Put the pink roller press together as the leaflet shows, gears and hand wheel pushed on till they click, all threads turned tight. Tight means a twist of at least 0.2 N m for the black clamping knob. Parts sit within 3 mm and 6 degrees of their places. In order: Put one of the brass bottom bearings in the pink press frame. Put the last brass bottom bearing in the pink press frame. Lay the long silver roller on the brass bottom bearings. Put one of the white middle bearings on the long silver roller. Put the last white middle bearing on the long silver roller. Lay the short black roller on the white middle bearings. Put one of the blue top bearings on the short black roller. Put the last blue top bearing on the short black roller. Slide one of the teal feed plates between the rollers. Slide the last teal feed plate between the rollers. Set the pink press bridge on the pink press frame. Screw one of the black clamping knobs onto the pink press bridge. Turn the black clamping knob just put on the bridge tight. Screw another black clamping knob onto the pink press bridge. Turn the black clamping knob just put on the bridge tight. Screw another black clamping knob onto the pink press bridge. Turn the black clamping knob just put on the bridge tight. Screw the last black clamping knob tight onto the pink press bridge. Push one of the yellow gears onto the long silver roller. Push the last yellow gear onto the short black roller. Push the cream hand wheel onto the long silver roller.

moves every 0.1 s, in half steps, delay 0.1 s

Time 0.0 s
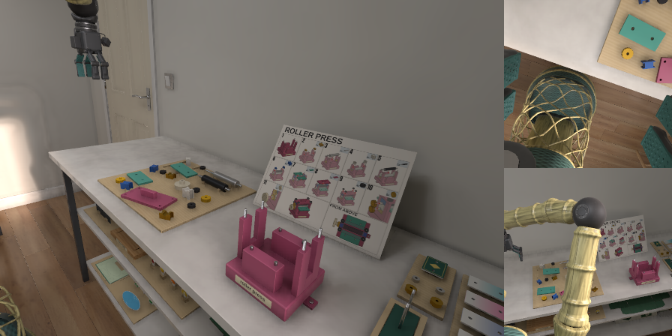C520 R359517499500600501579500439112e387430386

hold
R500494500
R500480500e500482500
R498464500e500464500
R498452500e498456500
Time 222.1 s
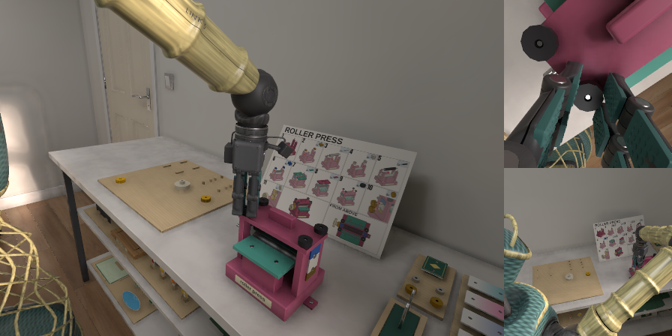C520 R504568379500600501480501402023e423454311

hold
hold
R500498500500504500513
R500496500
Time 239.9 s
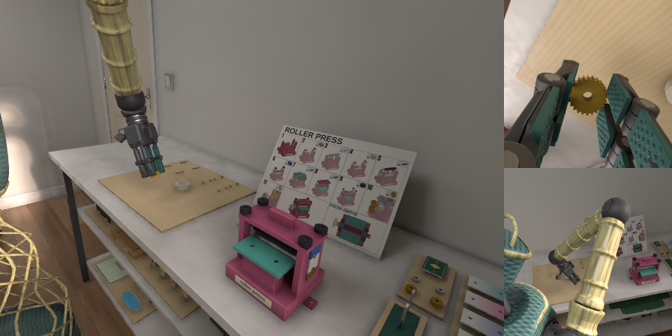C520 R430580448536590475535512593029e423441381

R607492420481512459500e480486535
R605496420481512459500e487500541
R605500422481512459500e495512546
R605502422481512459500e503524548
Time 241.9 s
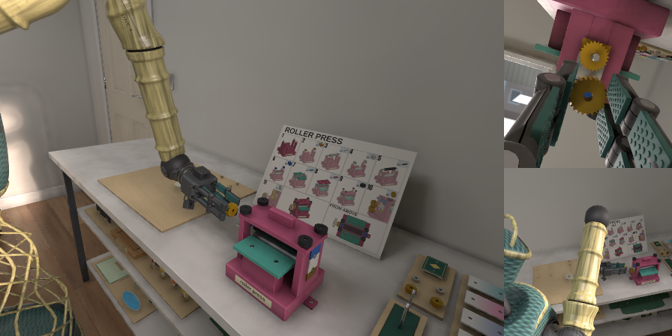C520 R493581399574518435566501575029e426458405

R530500472
R528500476e511504477
R521500481
R515500487
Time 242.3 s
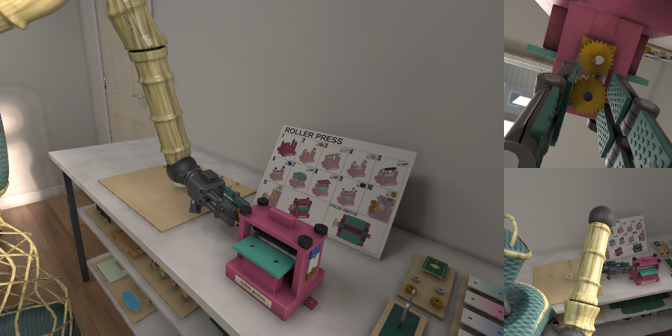C520 R499581394574518435566500575029e428458401

R511498491
R506498492
R506500494
hold
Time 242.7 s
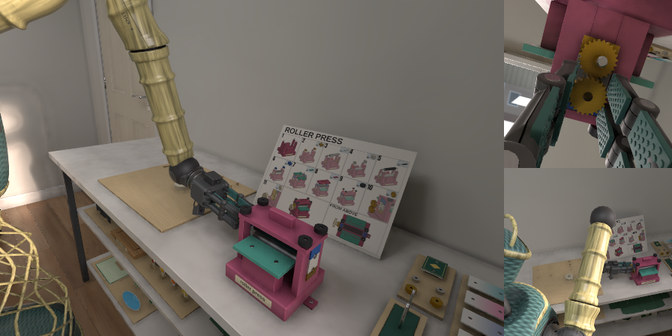C520 R501581392574518435566500575029e429459399

R500500500
hold
hold
hold
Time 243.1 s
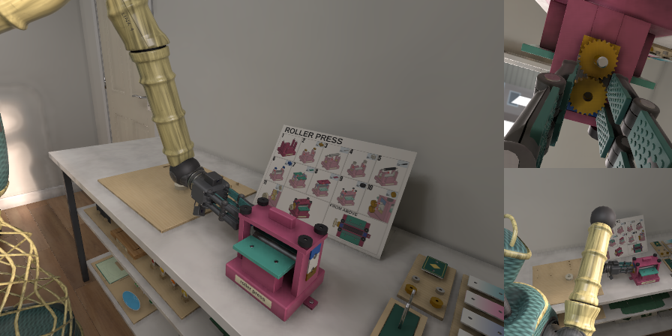C520 R501581392574518435566500575029e429459399

R502500498
R506500494
R511500491
R511500491
R511500491
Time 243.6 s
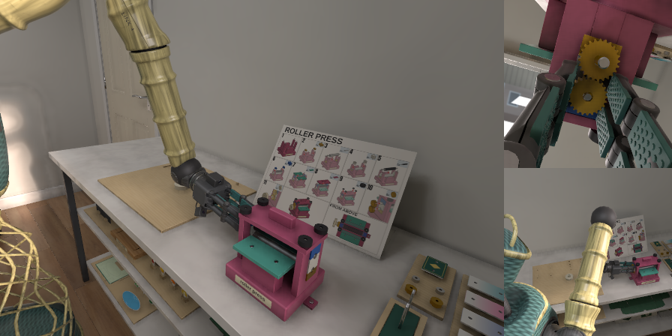C520 R503581390574518435566500575029e429459398

R511500491
R511500491
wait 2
R506500494
R502500498
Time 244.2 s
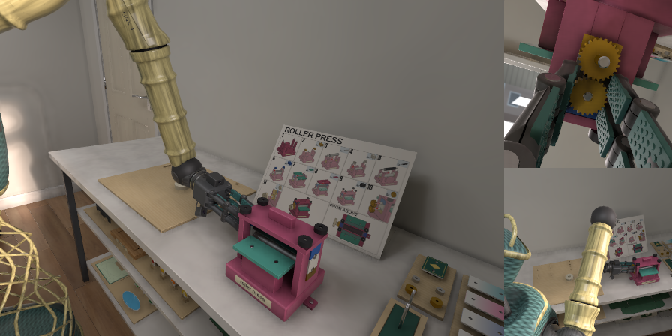C520 R503581390574518435566501575029e429459398

R496500504e502502498
R494500506
R494500506
hold
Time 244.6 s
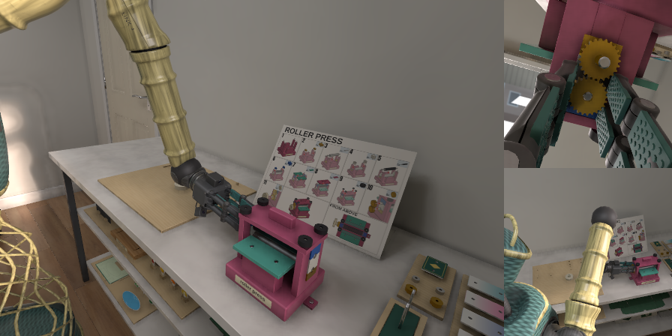C520 R502581391574518435566500575029e430459398

R496500504
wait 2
R500500502
R502500498
hold
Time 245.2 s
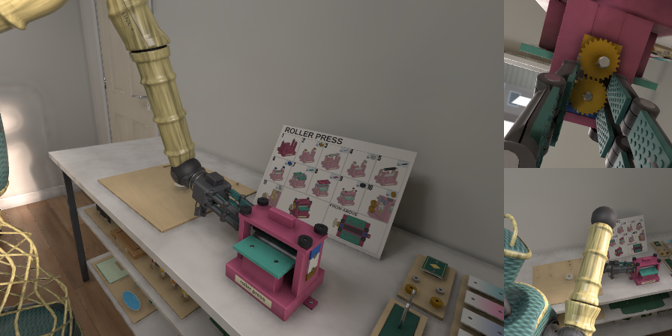C520 R502581391574518435566500575029e430459398

R502500498500500500515
hold
hold
hold
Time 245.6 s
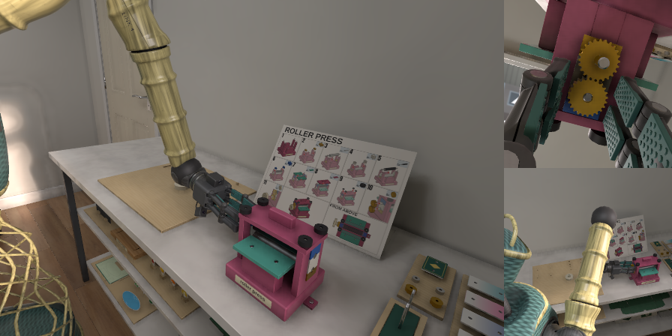C520 R503581390574518435566500575044e430459398

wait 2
R489500509
R477500523500500500540
R457498541e487494523
R442496559502498502500e482490529
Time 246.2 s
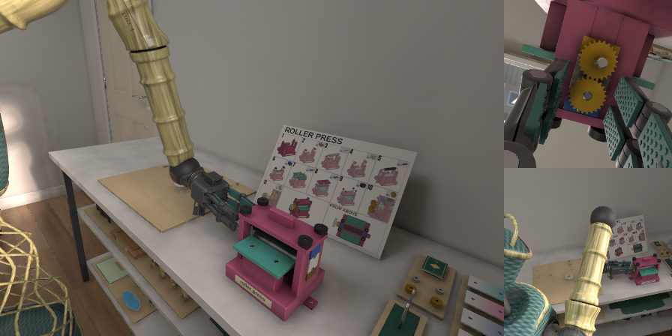C520 R500582393574518435566500575044e429459400

R435490580504492506500e472476534
R434482598505486508500e466468532
R433480608507482510500e462464530
R435480610507482512500e462464526
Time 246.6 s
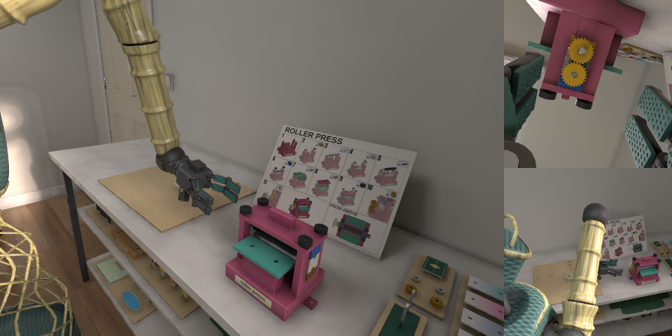C520 R487579410577523440561501579084e423454407

R435484610507482514500e464470526
R433492608507484514500e468478528
R433500610507484512500e472488532
R431508610507484512500e476498537
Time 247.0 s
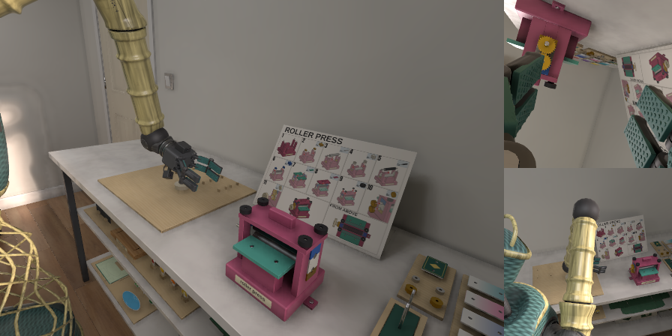C520 R472576434581534452550502587084e415447413

R429512608507484510500e478504539
R427516606507486510500e488514535
R429520604505486510500e517534515
R434520600505486510500e517536517
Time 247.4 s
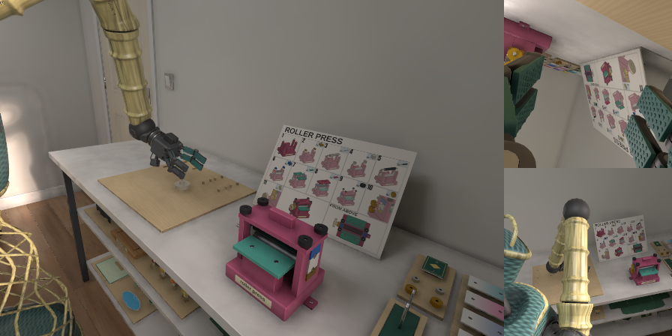C520 R456578458583543464540501592084e410448422

R445520583505488508500e500526528
R456518565504490506500e511532517
R474522538504494504500e532544496
R491526513e528538496
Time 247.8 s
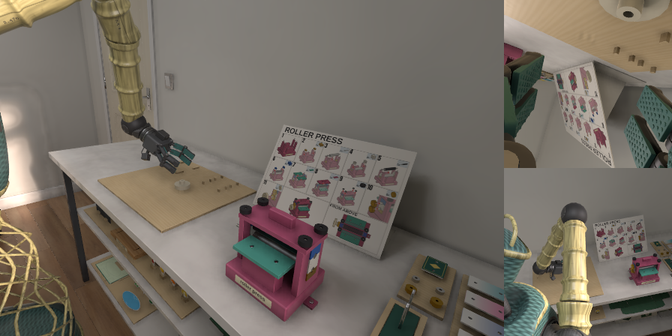C520 R442583478583549473531500595084e415459425

R500518502e514520499
R498504502500498500500
hold
hold
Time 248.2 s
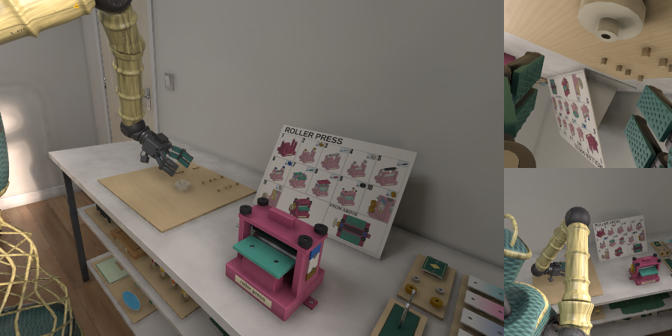C520 R442586479583550474530500595084e417461425

hold
hold
R500514502500502500485
R502532502
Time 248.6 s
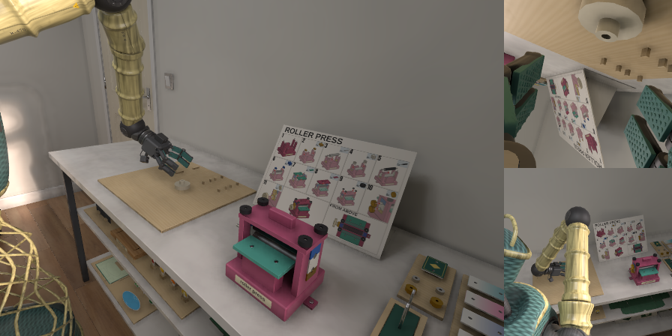C520 R442586478583550474530500595084e417461425

R504542500e509538517
R502542500e526554504
R500538500500500500500e537558490
R500530500e524544495
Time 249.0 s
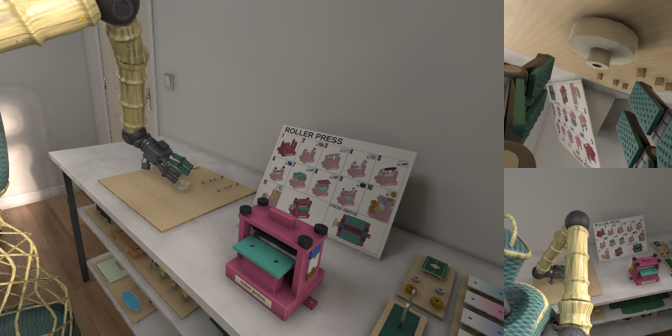C520 R442594479582550473531500595069e420469427

R500516500e508522500
Re502506500
R498498500500500500500
R500500500500500500472
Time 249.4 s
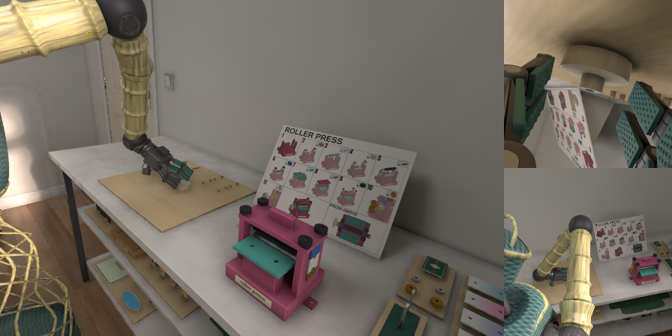C520 R442598479582550473531500595069e423475427

hold
hold
hold
hold
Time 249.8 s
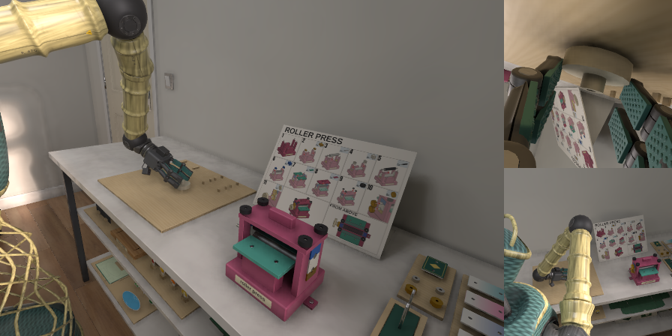C520 R442598479582550473531500595054e423475427

hold
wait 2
R500484498
R500470498502500504500
R500460492507502518500e520464441
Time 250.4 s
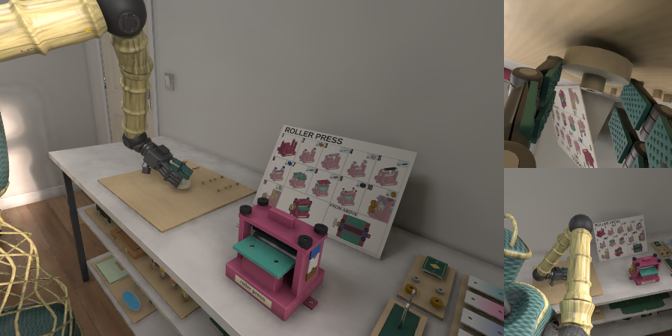C520 R442595479582551473531500595054e423472425

R501458484514504533500e532454404
R506472472521506551500e523430385
R504488466526506566500e507416384
R500492468530506572500e501422380
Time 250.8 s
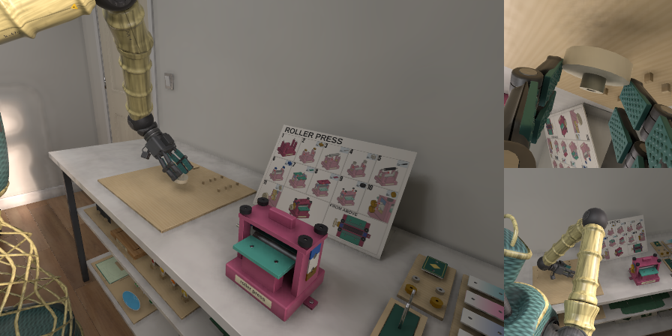C520 R443590474562575478534499594054e427463409

R500496468531506574500e510448376
R502500466531506574500e526484369
R504504466531508574500e542524364
R504508468531508574500e554560365
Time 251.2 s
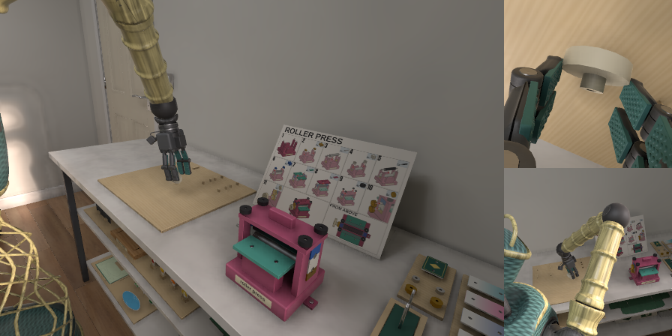C520 R443589467513599497539498592054e429451383

R502512470532506572500e558588371
R502522474528506564500e557614383
R501532478521504551500
R501540486514502531500
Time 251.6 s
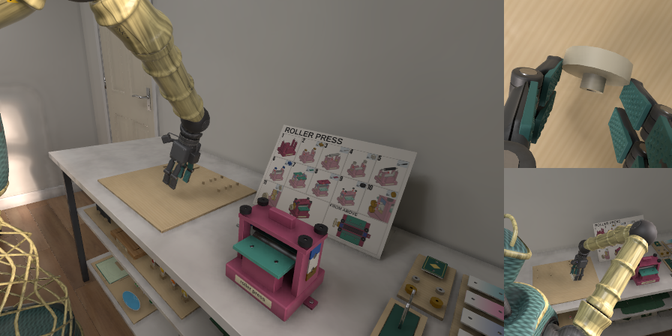C520 R443592461465592518544499590054e441468356

R500542494507502514500
R498530500
R498518502
hold
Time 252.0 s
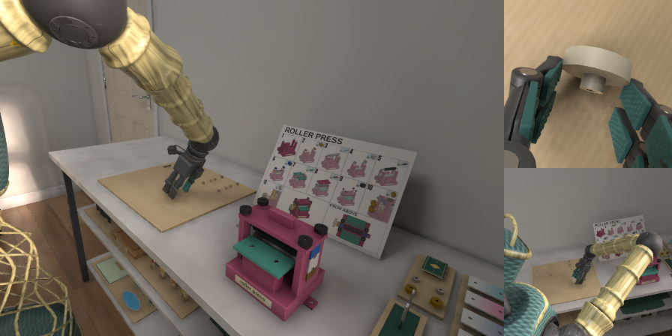C520 R444600460456587523545500589054e446483349

hold
R500502498498500498521
hold
hold
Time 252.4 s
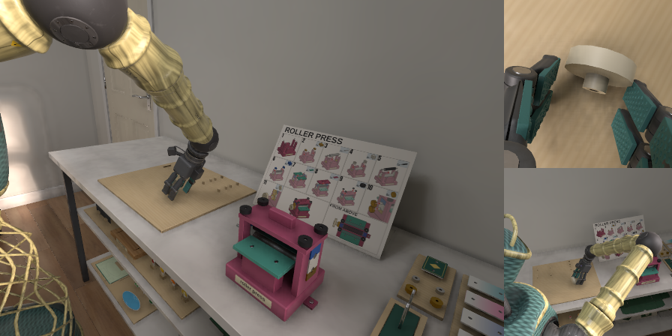C520 R444601459456587522545500589070e446484350

R498500502500500500500
hold
R500496500497500492500
R498492502491500481500
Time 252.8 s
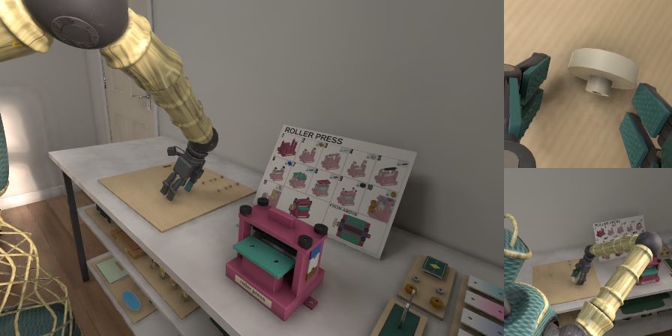C520 R444601459457587522545500589076e446483350

R494486506484500467500
R494484508475500454500e445372609
R492482505470498442500e432372628
R490482503466498436500e426396634
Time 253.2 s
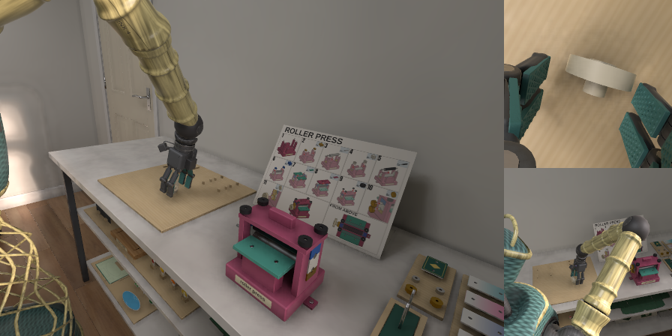C520 R443598460483598509545500589076e439465364

R490486503466500434500e430426634
R490490505466500432500e446466627
R490494507466498432500e467504616
R490498507466498432500e485542609
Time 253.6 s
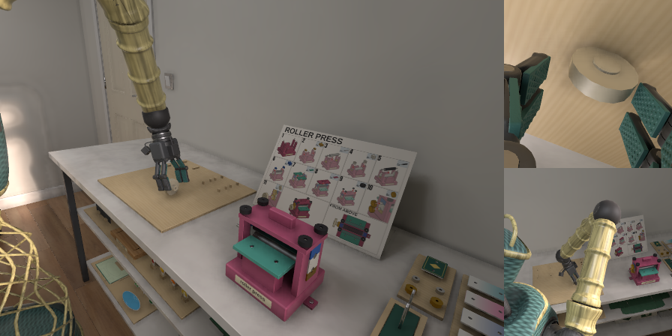C520 R440595461532593484545500589076e425449392

R490502507466500432500e501574606
R490504507466500432500e503594608
R487508509468498436500e478582625
R490510507471498444500e452564631
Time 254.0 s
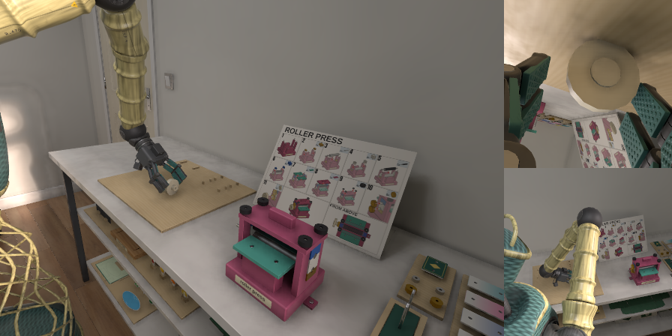C520 R438596462571561465545500589076e424462414

R492504505479500459500e468554588
R494504502488500473500e498552538
R500502498495500488500
R498502498
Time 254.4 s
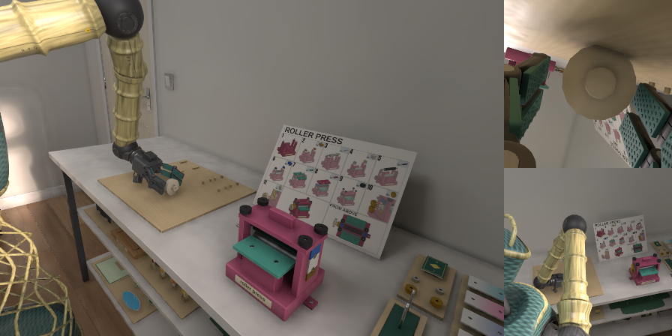C520 R437597463584535459544500590076e419474432

Re502506500
hold
hold
hold
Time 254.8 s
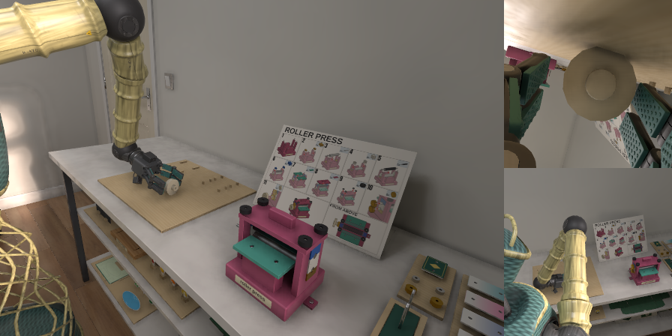C520 R437597463584534458544500590076e419476433

hold
R502500506
R503502508498500500462
hold
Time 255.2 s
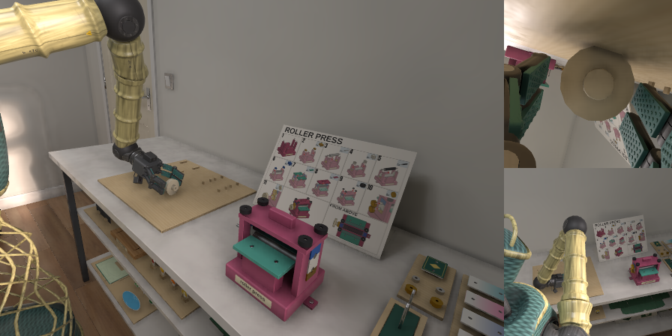C520 R437597464584534458544500590076e419476433

R502500502
R502498500
hold
hold
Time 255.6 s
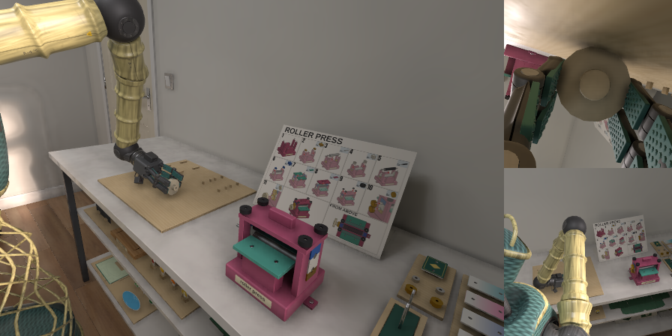C520 R437597464584534458544501590053e419476433

hold
R500484500
R502468496e499476486
R511450485500502500500e504460468
R526440466500504500500e507448452
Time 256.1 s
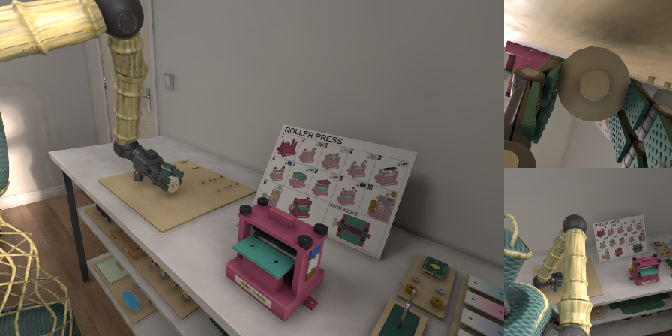C520 R438594464584534458544501590053e419473432

R550444439500506500500e516446433
R569456416500508500500e523452419
R580466403500510500500e525460413
R583474397500512498500e526466411
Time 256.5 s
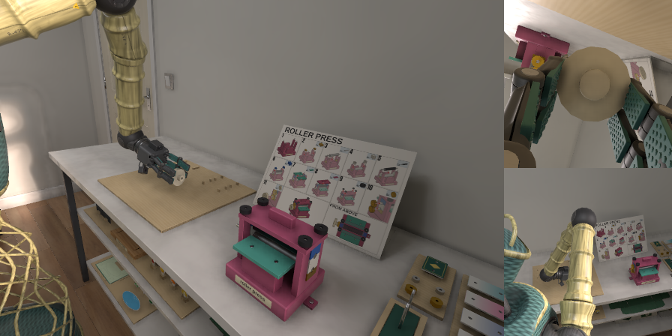C520 R448582452582534455548500588053e422462417

R583486397500512500500e525478413
R583496397500510500500e527490416
R583510397500510500500e529500424
R582520399500510500500e528510432
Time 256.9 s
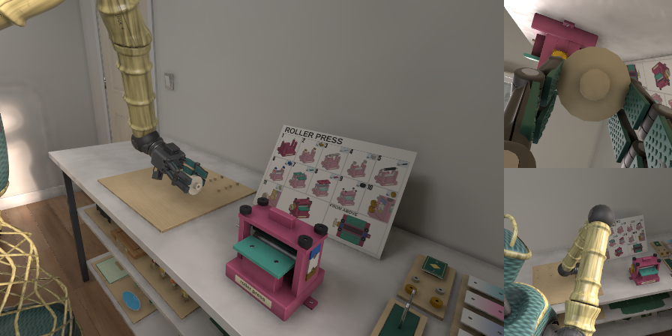C520 R466579429578534448555500583053e428456398

R574522410498508500500e524514441
R565520426500506500500e519516451
R556516439500506498500e517514459
R551512451e514514467
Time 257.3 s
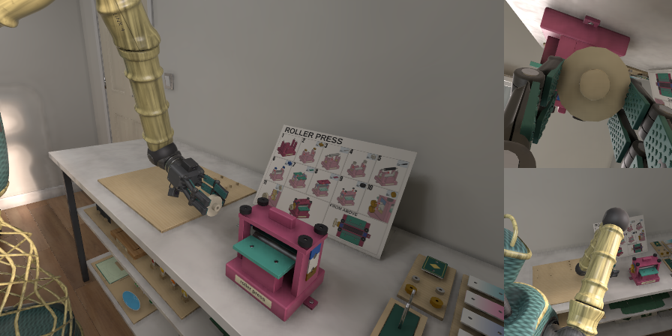C520 R485584407574534442561500579053e434460382

R538510464500502500500
R526508476500502500500
R513504491500502500500
hold
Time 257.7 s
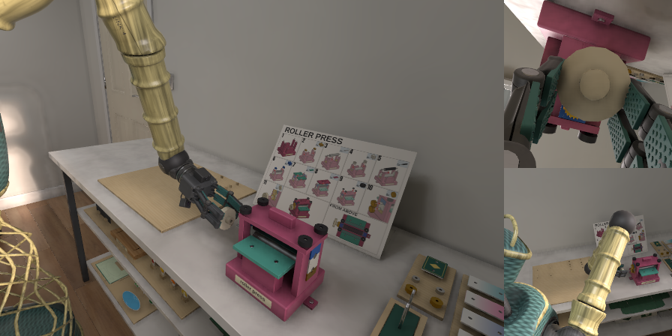C520 R492586399573534441563500578053e436461379

hold
hold
R506498492
R513498487
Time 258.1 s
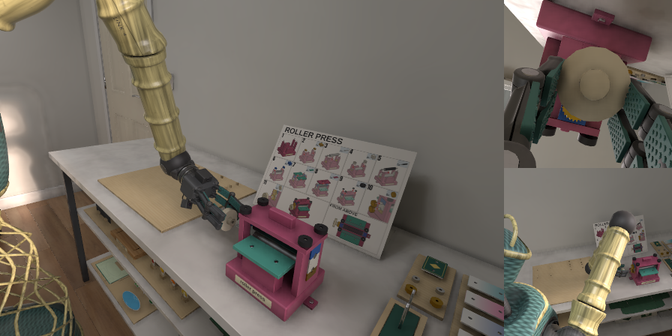C520 R493586399573534440563500577053e436461379

R515498487
R513500489e505504486
R511500491
R508500493
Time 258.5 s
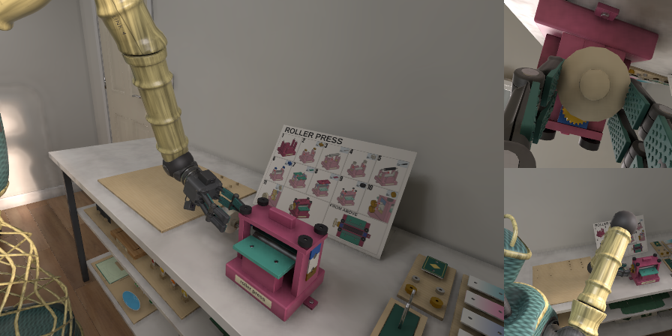C520 R496586396573534440563500577053e436461376

hold
hold
hold
hold
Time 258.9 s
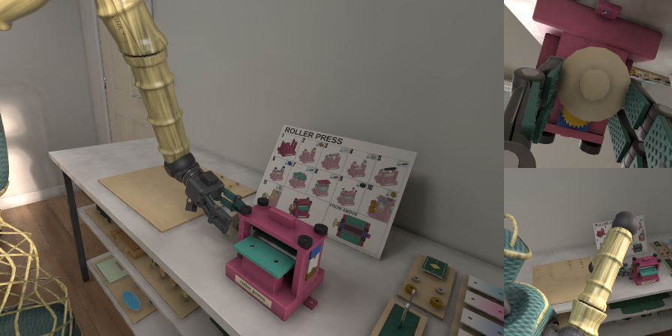C520 R497586395573534440563500577053e437461375

R504500496
R511500491
R515498487
R515498485
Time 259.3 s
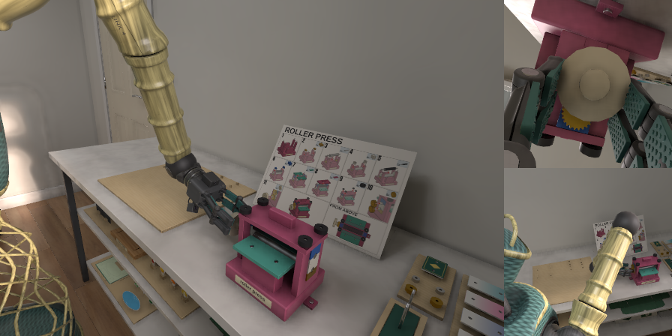C520 R499586394573534440563500577053e437461375

R513500487
R511500491
R510500493
R511500491500500498500e503504488
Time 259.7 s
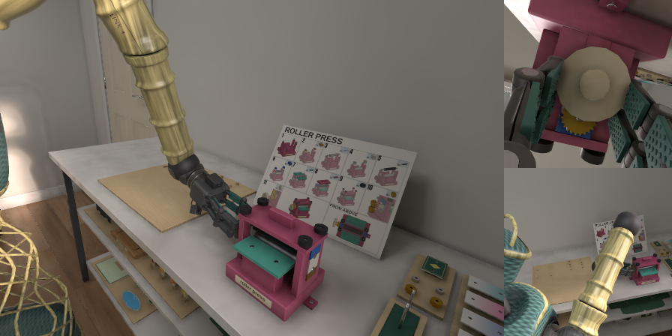C520 R501586392573534440563500577053e437461373

hold
hold
hold
R504500494
R500500498
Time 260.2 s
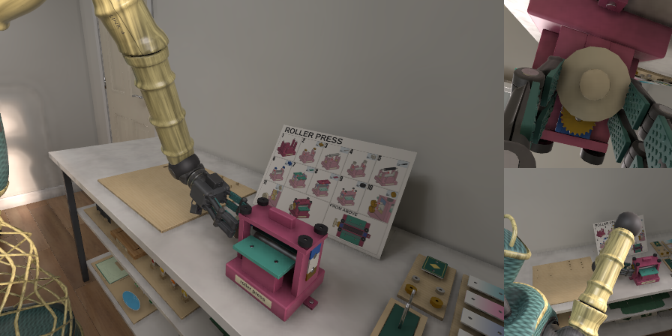C520 R501586392573534440563500577053e437462372

R496498504
R494498506
R492498505
hold
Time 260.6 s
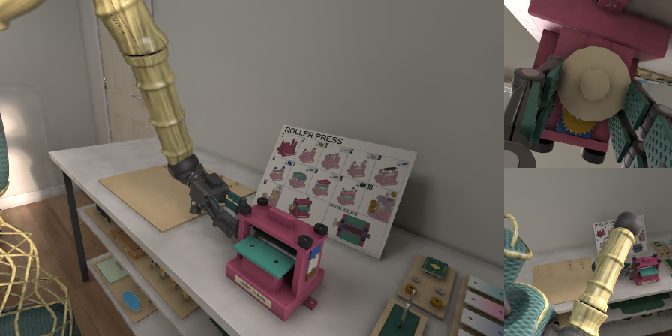C520 R500586392573534441563500578053e437461373

hold
R498498500
R502498498
hold
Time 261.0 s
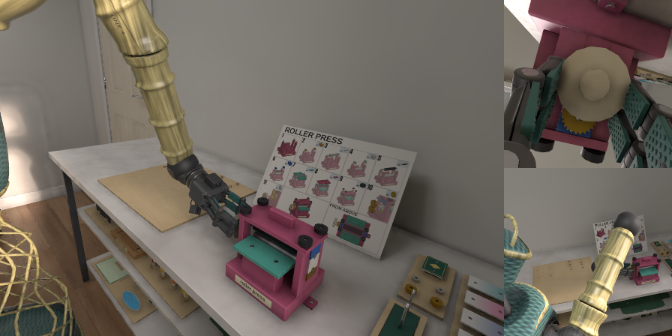C520 R500586392573534441563500578053e437461373

R502500498500500500519
hold
hold
hold
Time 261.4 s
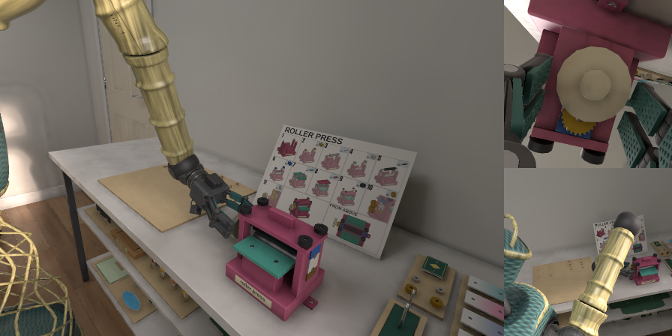C520 R501586392573534441563500577072e437461373

hold
hold
R489498509
R479494519e497498510
R462486534e493492520
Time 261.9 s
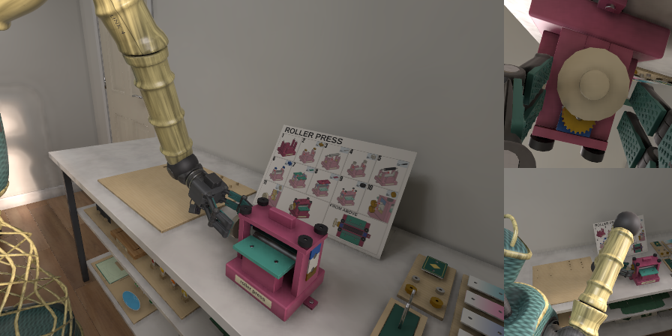C520 R499586393573534441563500578072e437461374

R449476545e486482527
R447452549e477464523
R451428543e467446512
R458422535e464442504
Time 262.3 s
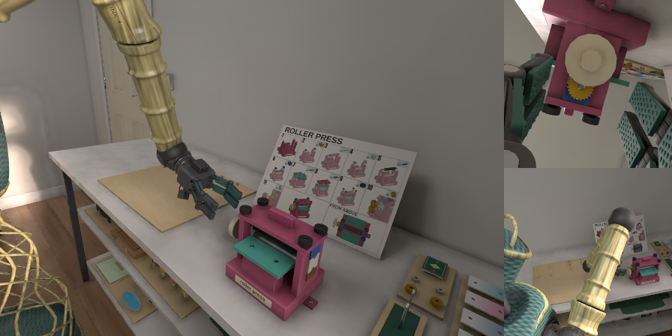C520 R489578403573534441563500578072e433456378

R466428530e468452498
R479448521
R489468511
R496486504
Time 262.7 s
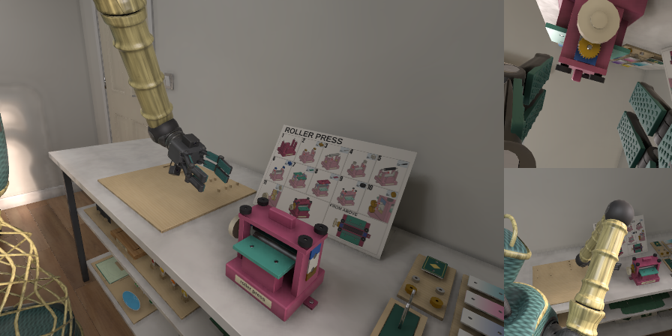C520 R482565408573534441563500578072e427445378

hold
hold
hold
hold
